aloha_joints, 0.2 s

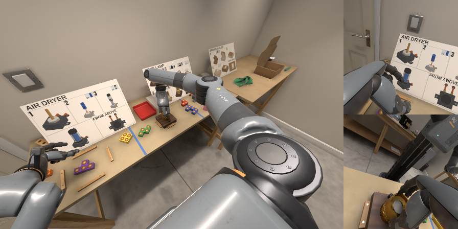R joints 73 47 -73 51 115 -108 -136, 586 -304 87, 0 1 -100, -91 41 0, 57, tips 17 9 124, 27 83 125, 6 83 125, -13 40 67. L joints -1 38 -21 136 3 -68 99, 537 177 170, 46 -56 -69, -77 -63 -1, 29, tips 16 -15 123, 26 -77 125, 6 -44 74, -13 -40 66. Torso joints 696. Base. Head -33 45. Camera 118 -45 594, 59 -39 -71, -55 -84 0
[-0.025, 0.667, -0.373, 2.377, 0.050, -1.186, 1.733, 0.30, 0.016, -0.015, 0.123, 0.026, -0.077, 0.125, 0.006, -0.044, 0.074, -0.013, -0.040, 0.066, 1.266, 0.821, -1.274, 0.894, 2.009, -1.892, -2.371, 0.60, 0.017, 0.009, 0.124, 0.027, 0.083, 0.125, 0.006, 0.083, 0.125, -0.013, 0.040, 0.067, 0.696, 0.000, 0.000, 0.000, -0.581, 0.783]

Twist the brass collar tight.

[-0.025, 0.667, -0.373, 2.379, 0.049, -1.186, 1.733, 0.30, 0.016, -0.015, 0.123, 0.026, -0.077, 0.125, 0.006, -0.044, 0.074, -0.013, -0.041, 0.066, 1.255, 0.842, -1.258, 0.907, 2.033, -1.866, -2.303, 0.57, 0.017, 0.008, 0.124, 0.027, 0.079, 0.125, 0.006, 0.078, 0.125, -0.013, 0.041, 0.067, 0.696, 0.000, 0.000, 0.000, -0.578, 0.783]
